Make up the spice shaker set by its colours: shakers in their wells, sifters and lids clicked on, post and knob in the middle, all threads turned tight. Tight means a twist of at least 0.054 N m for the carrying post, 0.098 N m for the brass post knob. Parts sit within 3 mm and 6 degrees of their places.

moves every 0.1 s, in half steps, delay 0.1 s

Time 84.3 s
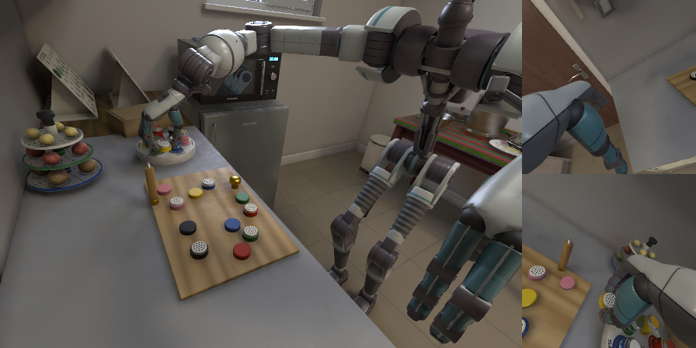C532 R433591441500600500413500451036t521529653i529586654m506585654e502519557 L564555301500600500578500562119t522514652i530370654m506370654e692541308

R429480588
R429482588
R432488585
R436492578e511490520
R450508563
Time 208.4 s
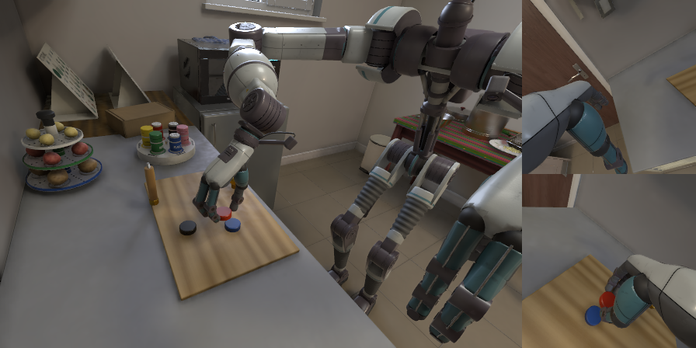C532 R489600378501600499423500436036t521531653i530588654m506587654e491521506 L564555301500600500578500562119t522514652i530370654m506370654e692541308

R434482591501522501500e504482578
R436482592500522500500e508486580
R436482592501522499500e511490580
R436482592501522499500e513488575
R436482590501522501500e514488571
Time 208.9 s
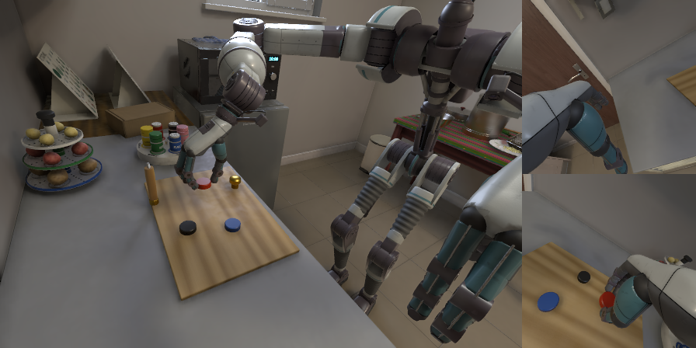C532 R472595401500600499412500452036t521531653i530588654m506587654e492517527 L564555301500600500578500562119t522514652i530370654m506370654e693541308

R434482591501522501500e517488571
R434478591501522501500e519488567
R436482592501522499500e520490566
R436482592500520500500e522490564
R434482591500522500500e522490559
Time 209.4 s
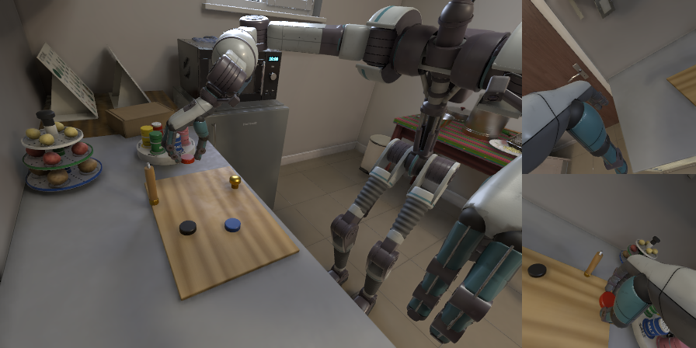C532 R456590425500600500405500470036t521531653i530588654m506587654e497515545 L564555301500600500578500562119t522514652i530370654m506370654e693541308

R436482592501522501500e522494553
R434478591501522501500e522492550
R436482592503522500500t501503500e521492546
R434482591500522500500e521494543
R434482591500522500500e521496540
